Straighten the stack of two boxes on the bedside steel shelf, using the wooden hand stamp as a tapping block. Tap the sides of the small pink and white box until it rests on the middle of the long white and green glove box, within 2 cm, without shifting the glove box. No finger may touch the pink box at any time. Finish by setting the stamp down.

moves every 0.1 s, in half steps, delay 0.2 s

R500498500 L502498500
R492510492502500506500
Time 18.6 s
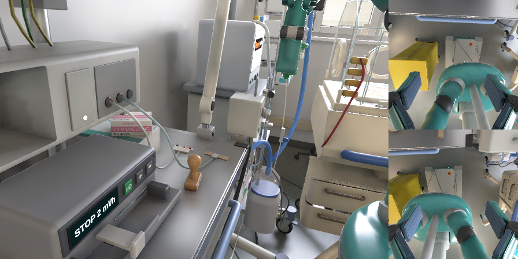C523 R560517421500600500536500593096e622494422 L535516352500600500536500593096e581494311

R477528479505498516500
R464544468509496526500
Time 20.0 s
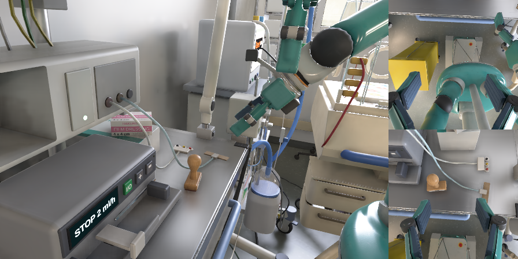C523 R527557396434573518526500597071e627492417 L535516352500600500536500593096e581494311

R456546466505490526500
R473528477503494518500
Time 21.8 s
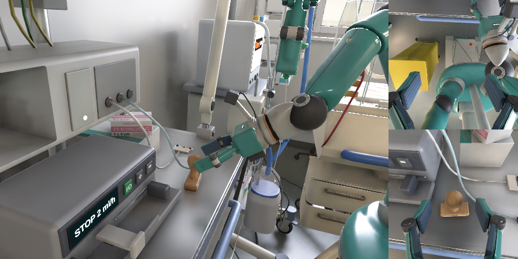C523 R508574389419556519523500597068e607499408 L535516352500600500536500593096e581494311

R486508503
hold
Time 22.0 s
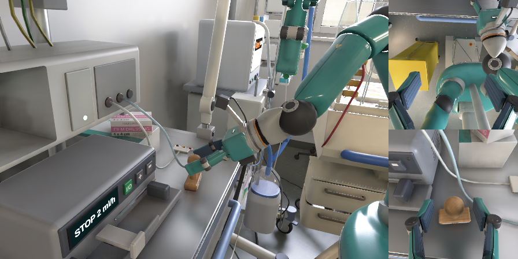C523 R504576389420556521525500597057e602502407 L535516352500600500536500593096e581494311

hold
R502496500500500500460
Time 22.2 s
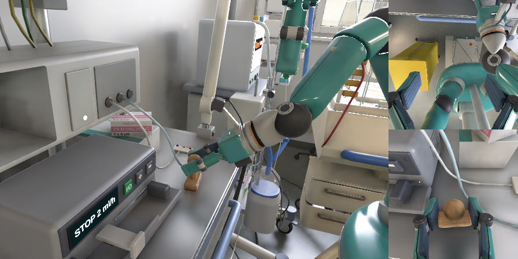C523 R503578390420556521525500597047e601503407 L535516352500600500536500593096e581494311

R502496500500500500460
R500496500500500502460
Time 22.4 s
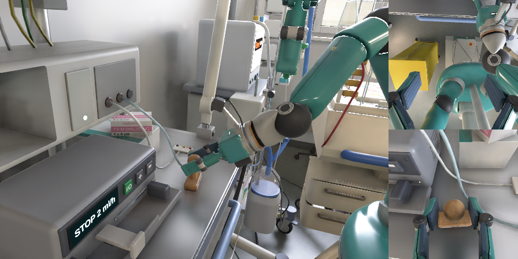C523 R503577390420556521525500597046e601503407 L535516352500600500536500593096e581494311

R500496498500500502469
R502498500500500500500
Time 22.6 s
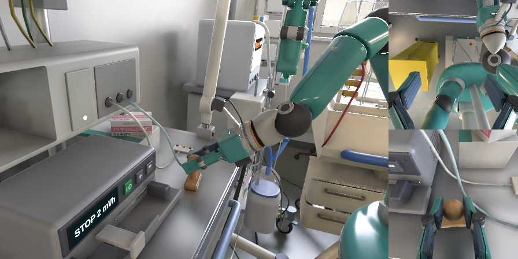C523 R503577390420556521525500597030e601503407 L535516352500600500536500593096e581494311

hold
hold
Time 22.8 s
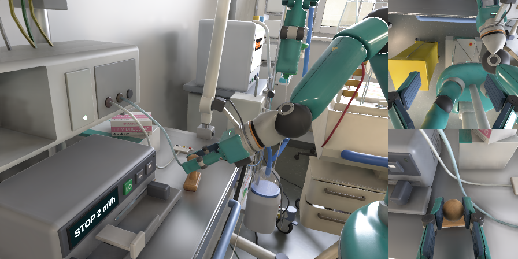C523 R503577390419556521525500597029e601503407 L535516352500600500536500593096e581494311

hold
R504474498498500498500
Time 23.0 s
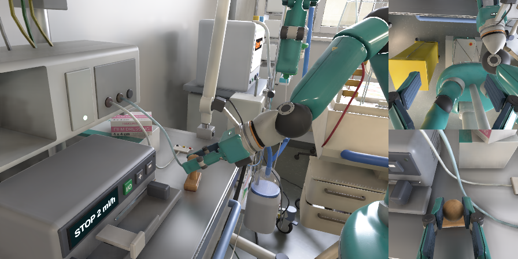C523 R503577390420556521525500597028e601503407 L535516352500600500536500593096e581494311

R506448500496502498500
R507432516496502498500
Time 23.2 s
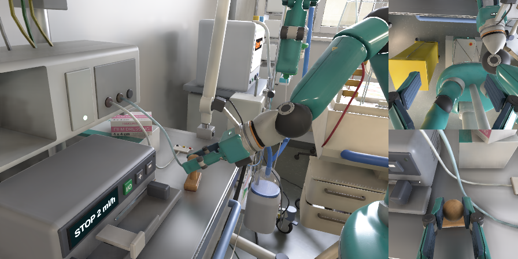C523 R503577390420556521525500597028e601503407 L535516352500600500536500593096e581494311

R506430536494504500500
R497434556494506500500
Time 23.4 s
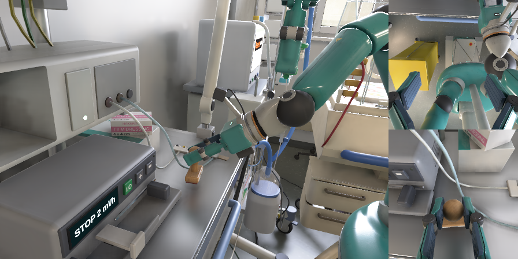C523 R504571390420557520525501597028e604501408 L535516352500600500536500593096e581494311

R488446571494506500500
R472458570494506502500
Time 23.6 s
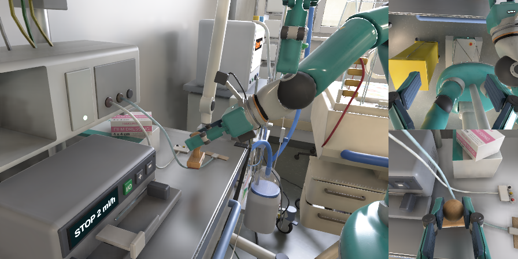C523 R504563395421557520527504596028e608499411 L535516352500600500536500593096e581494311

R459470560494506504500
R456482544494504504500
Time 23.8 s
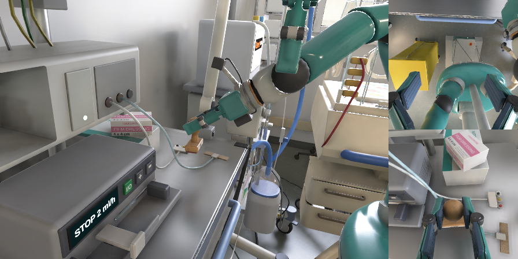C523 R502558403421558520529506596028e610498414 L535516352500600500536500593096e581494311

R462490530496504502500
R477494515498502502500
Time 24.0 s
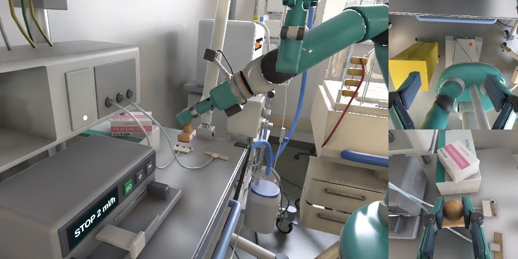C523 R497556409421557521531508595028e609499417 L535516352500600500536500593096e581494311

hold
hold
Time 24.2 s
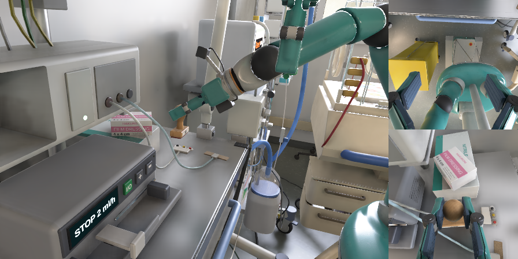C523 R494555412421557521532510594028e607500418 L535516352500600500536500593096e581494311

hold
hold
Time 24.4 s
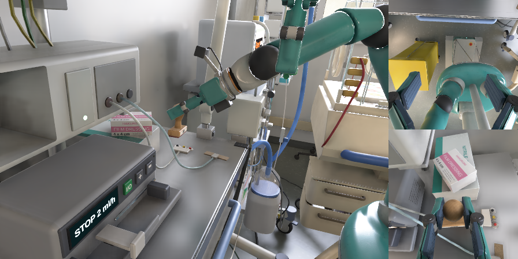C523 R493555412420557521532510594028e606501418 L535516352500600500536500593096e581494311

hold
R482496509500506500500
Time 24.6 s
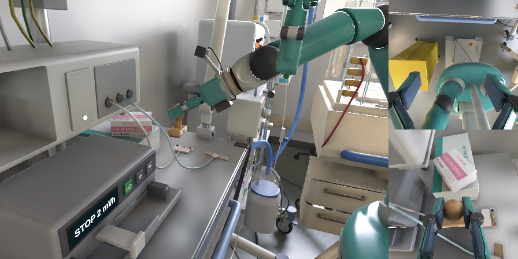C523 R493555412420557521532510594028e606501418 L535516352500600500536500593096e581494311

R465494520502510500500
R459494522502512502500
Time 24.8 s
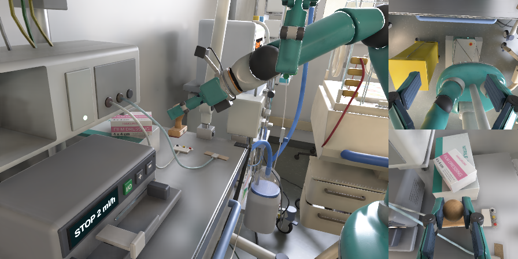C523 R493555412420557521532510594028e606501418 L535516352500600500536500593096e581494311

R461494520500510502500
R461494512496506502500
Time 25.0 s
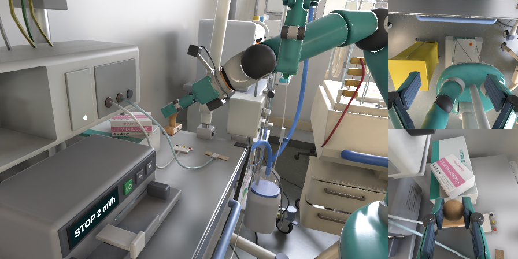C523 R488555414421557525536510593028e603503417 L535516352500600500536500593096e581494311

R456496506494502504500
R452500503492500504500
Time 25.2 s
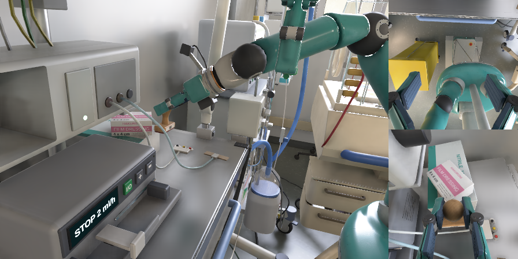C523 R484554417422556527540510591028e599505416 L535516352500600500536500593096e581494311

R456500506492500502500
R493496522494500502500
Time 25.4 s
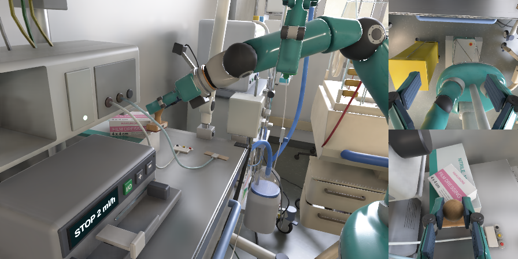C523 R479554417421556526540513591028e595508415 L535516352500600500536500593096e581494311

R526494535
R511494527502500500500 L504496500
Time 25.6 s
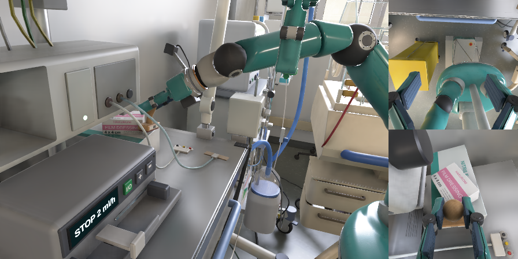C523 R475555418421557525540516590028e591511415 L534517352500600500536500593096e581494311

R474496509
R448498499504500498500
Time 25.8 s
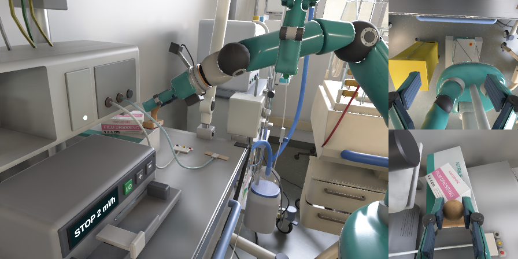C523 R478554422421556524540517590028e594510418 L535516352500600500536500593096e581494311

R452496499504500500500
R486494493
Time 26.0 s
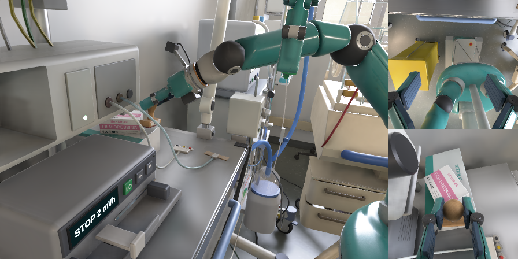C523 R474554423421557525540515590028e591512417 L535516352500600500536500593096e581494311

R513494487
R500494494496500502500
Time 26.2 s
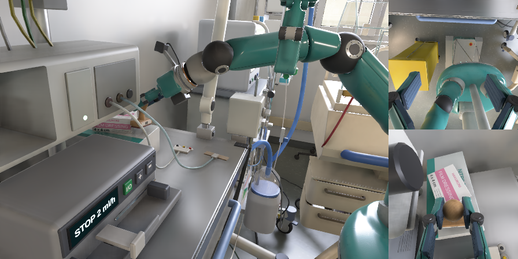C523 R469555423422557526540514591028e587516415 L534517352500600500536500593096e581494311

R470498504488500505500
R451502511486500505500
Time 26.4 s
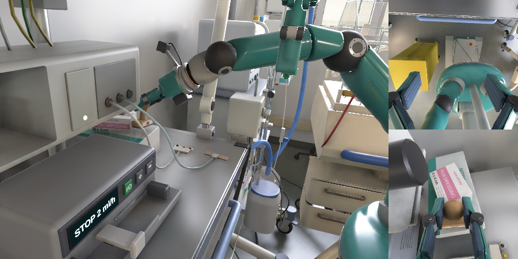C523 R471554421421556526540514591028e587515415 L535516352500600500536500593096e581494311

R455500510488498505500
R486498503492498504500
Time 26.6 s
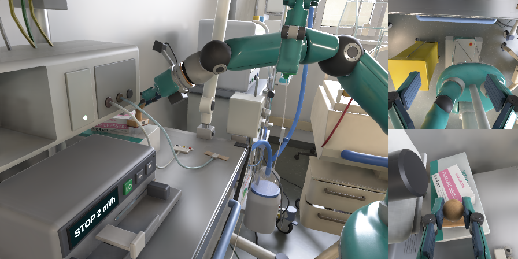C523 R466554422420556523540520590028e585518415 L535516352500600500536500593096e581494311

R516494495
R522492493
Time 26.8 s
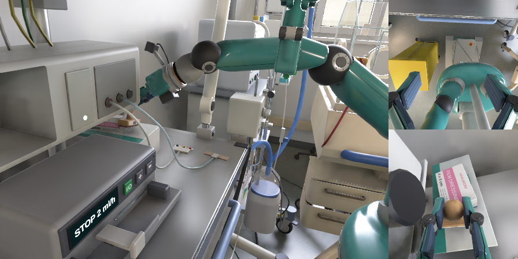C523 R462555423420556520539524589028e581523415 L534517352500600500536500593096e581494311

hold
hold
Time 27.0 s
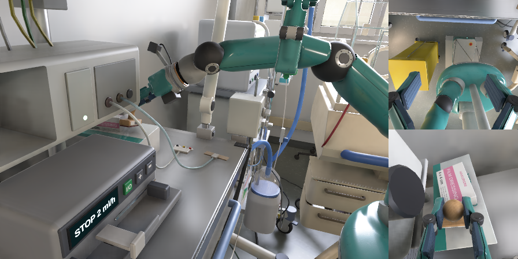C523 R464554422419555520538525589028e582521415 L535516352500600500536500593096e581494311

hold
R522494495502500498500
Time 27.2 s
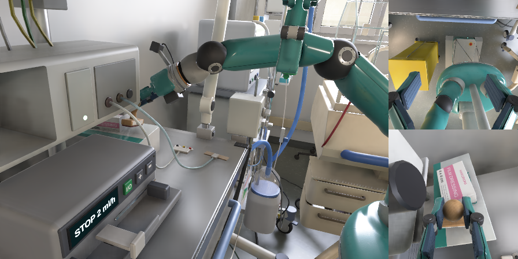C523 R464554422419555520538525589028e583520416 L535516352500600500536500593096e581494311

R547490489504498498500
R569486482506496496500
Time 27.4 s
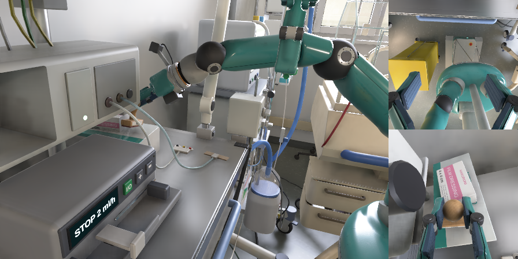C523 R465555422419556520538524589028e583520416 L534517352500600500536500593096e581494311

R581488476508494494500
R590490467510492493500
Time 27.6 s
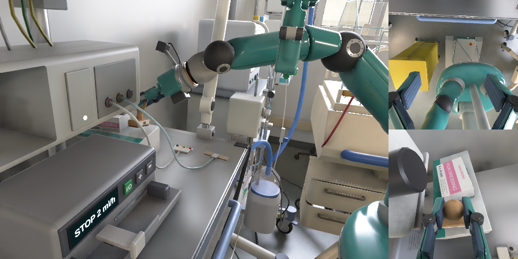C523 R471554421419556520538522590028e587516417 L535517352500600500536500593096e581494311

R598496457510492493500
R597502449512492493500
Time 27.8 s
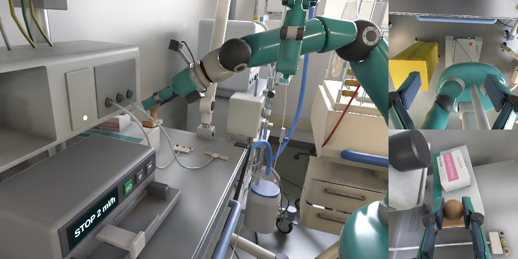C523 R480553418420557520536519592028e594509418 L535516352500600500536500593096e581494311

R589512441512494493500
R572528430510494493500
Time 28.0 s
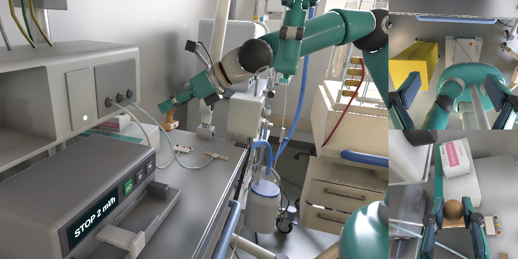C523 R490553413420557519533514593028e603503418 L535516352500600500536500593096e581494311

R552542419510492495500
R530556422510492497500
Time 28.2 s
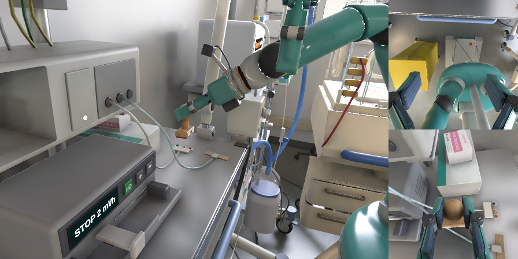C523 R499554406421558520531510595028e609499417 L535516352500600500536500593096e581494311

R513566435510494499500
R500566458508496502500
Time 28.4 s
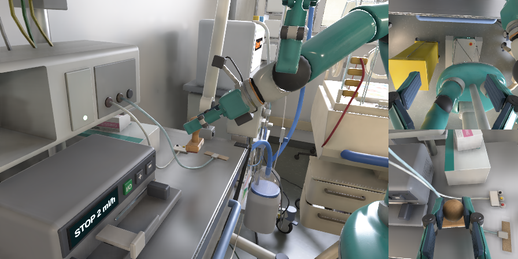C523 R504560397421558520528506596028e611498414 L535516352500600500536500593096e581494311

R493560478506496502500
R494546492
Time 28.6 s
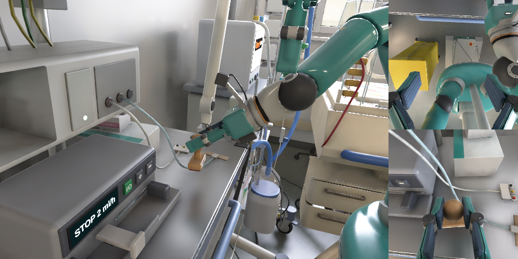C523 R505567391421557520526502596028e608499410 L535516352500600500536500593096e581494311

R496532500502498502500
R498516502
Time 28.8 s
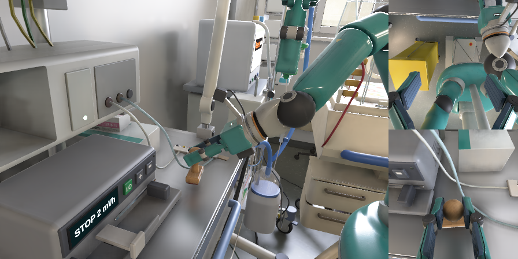C523 R504574389420557520525500597028e603501408 L535516352500600500536500593096e581494311

hold
hold
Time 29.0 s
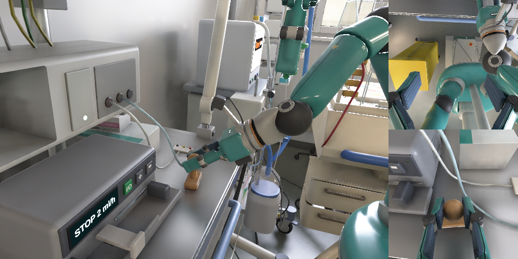C523 R503577389420556520524500597028e601502407 L535516352500600500536500593096e581494311

R502496500500500500528
hold
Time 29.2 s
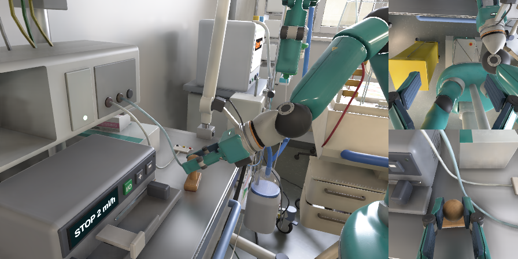C523 R503577389420556520524500597028e601503407 L535516352500600500536500593096e581494311

hold
hold
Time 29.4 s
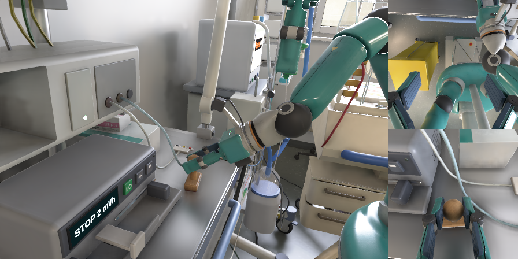C523 R503577390420556520524500597029e601503407 L535516352500600500536500593096e581494311

hold
R500498500
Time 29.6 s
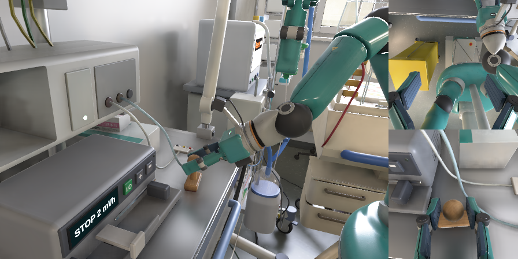C523 R503577390420556520524500597047e601503407 L535516352500600500536500593096e581494311

R504496500
R520486495
